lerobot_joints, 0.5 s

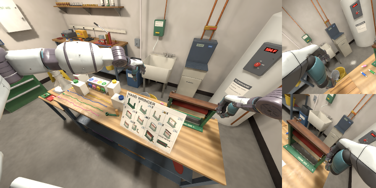R joints 14 69 0 132 49 -80 44, 530 -400 270, -1 -2 -100, 100 -9 -1, 4, tips 21 45 153, 34 70 155, 9 68 154. L joints 107 52 -99 109 55 -45 50, 753 130 330, 19 -8 -98, -89 41 -21, 71, tips 21 -12 153, 34 -104 155, 9 -104 155. Torso joints 544. Base. Camera 143 13 727, 71 12 -69, 16 -99 0
{"right_j1.pos": 14.5, "right_j2.pos": 68.7, "right_j3.pos": 0.0, "right_j4.pos": 132.2, "right_j5.pos": 48.6, "right_j6.pos": -80.2, "right_j7.pos": 43.9, "right_grip.pos": 3, "right_thumb_x.pos": 21.3, "right_thumb_y.pos": 44.9, "right_thumb_z.pos": 152.7, "right_index_x.pos": 34.1, "right_index_y.pos": 70.2, "right_index_z.pos": 154.5, "right_middle_x.pos": 8.7, "right_middle_y.pos": 68.4, "right_middle_z.pos": 153.7, "left_j1.pos": 106.8, "left_j2.pos": 51.6, "left_j3.pos": -99.5, "left_j4.pos": 109.2, "left_j5.pos": 54.8, "left_j6.pos": -45.1, "left_j7.pos": 49.5, "left_grip.pos": 60, "left_thumb_x.pos": 21.0, "left_thumb_y.pos": -12.1, "left_thumb_z.pos": 153.1, "left_index_x.pos": 34.2, "left_index_y.pos": -103.6, "left_index_z.pos": 154.6, "left_middle_x.pos": 8.7, "left_middle_y.pos": -103.6, "left_middle_z.pos": 154.7, "t1.pos": 543.6, "forward.pos": 0.0, "left.pos": 0.0, "turn_left.pos": 0.0}

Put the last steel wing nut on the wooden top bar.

{"right_j1.pos": 21.2, "right_j2.pos": 70.1, "right_j3.pos": -2.4, "right_j4.pos": 123.2, "right_j5.pos": 66.2, "right_j6.pos": -70.7, "right_j7.pos": 17.6, "right_grip.pos": 0, "right_thumb_x.pos": 24.5, "right_thumb_y.pos": 68.6, "right_thumb_z.pos": 143.6, "right_index_x.pos": 31.0, "right_index_y.pos": 57.6, "right_index_z.pos": 149.5, "right_middle_x.pos": 8.0, "right_middle_y.pos": 58.6, "right_middle_z.pos": 148.7, "left_j1.pos": 106.8, "left_j2.pos": 51.6, "left_j3.pos": -99.5, "left_j4.pos": 109.2, "left_j5.pos": 54.8, "left_j6.pos": -45.1, "left_j7.pos": 49.5, "left_grip.pos": 60, "left_thumb_x.pos": 21.0, "left_thumb_y.pos": -11.4, "left_thumb_z.pos": 153.0, "left_index_x.pos": 34.1, "left_index_y.pos": -103.7, "left_index_z.pos": 154.6, "left_middle_x.pos": 8.7, "left_middle_y.pos": -103.5, "left_middle_z.pos": 154.7, "t1.pos": 543.6, "forward.pos": 0.0, "left.pos": 0.1, "turn_left.pos": 0.0}
